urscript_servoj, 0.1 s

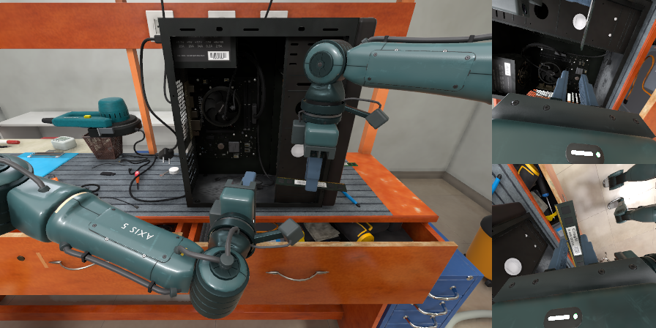R joints 120 27 -108 83 117 -90 -26, 497 -126 1117, -1 0 -100, -98 20 1, 26. L joints 94 20 -108 124 -6 -94 -164, 497 -8 1107, 98 -19 1, 1 0 -100, 22. Torso joints 401. Base. Head 0 29. Camera 120 0 1357, 88 0 -48, 0 -100 0
servoj([2.1010, 0.4635, -1.8881, 1.4452, 2.0482, -1.5793, -0.4596]) # right
rq_move(194) # right
servoj([1.6411, 0.3428, -1.8911, 2.1688, -0.1045, -1.6404, -2.8577]) # left
rq_move(204) # left
set_torso([0.401])
set_base([0.000, 0.000, 0.0000])
set_head([0.0013, 0.4975])

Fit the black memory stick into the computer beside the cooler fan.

servoj([2.0573, 0.3075, -1.8828, 1.2546, 2.0581, -1.5839, -0.4905]) # right
rq_move(203) # right
servoj([1.6595, 0.3261, -1.9215, 2.1649, -0.1013, -1.6423, -2.8268]) # left
set_torso([0.406])
set_base([0.000, 0.000, 0.0001])
